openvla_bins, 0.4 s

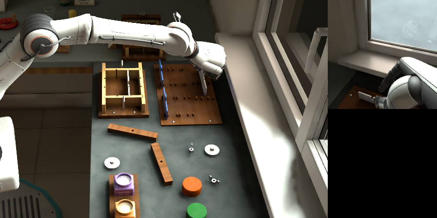R 146 -152 1796, -9 35 93, 99 -2 10, 3, tips 22 49 177, 23 85 178, 9 62 105, -14 57 94, -30 56 84. Base. Camera 1131, 5 -76 -65

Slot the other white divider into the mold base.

128 131 131 128 128 128 7 128 128 128 128 128 128 128 128 128 128 128 128 128 128 128 128 128 128
